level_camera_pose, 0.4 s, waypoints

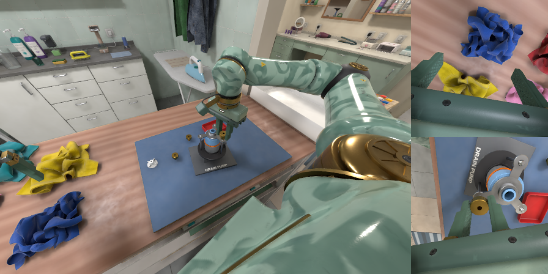R 62 329 335, 0 100 0, -73 0 69, 27. L -462 310 129, 0 100 0, -77 0 -64, 110. Base. Head -40 46. Camera 516, 0 72 70, 100 0 0
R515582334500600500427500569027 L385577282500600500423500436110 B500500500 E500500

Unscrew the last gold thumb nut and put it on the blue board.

R515578334500600500429500570000
